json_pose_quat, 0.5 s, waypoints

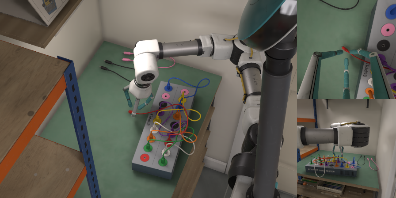R 561 -361 57, 21 -7 -98, -93 28 -22, 26, tips 0 -20 199, 17 10 199, -17 10 199. Base. Camera 89 587 1486, 24 -56 -79, -92 -39 -1
{"arm": {"position": [0.561, -0.361, 0.057], "rotation": [0.065, -0.591, 0.799, -0.089], "gripper": 0.026, "thumb": [0.000, -0.020, 0.199], "index": [0.017, 0.010, 0.199], "middle": [-0.017, 0.010, 0.199]}, "base": [0.000, 0.000, 0.000]}

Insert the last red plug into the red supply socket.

{"arm": {"position": [0.571, -0.366, 0.013], "rotation": [0.068, -0.598, 0.794, -0.090], "gripper": 0.027, "middle": [-0.017, 0.009, 0.199]}}
